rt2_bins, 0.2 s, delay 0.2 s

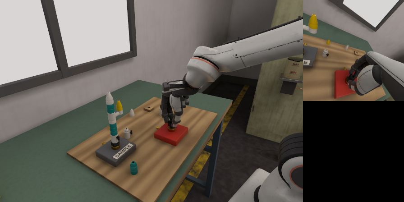R 466 69 902, 2 1 -100, 95 -31 2, 18, tips 21 48 176, 34 89 178, 9 86 177, -14 61 79, -32 60 72. Camera 34 520 1290, 70 -57 -43, -64 -77 -2

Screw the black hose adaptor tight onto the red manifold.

0 128 128 127 128 128 128 249 128 129 128 128 128 128 128 128 128 128 128 128 128 128 128
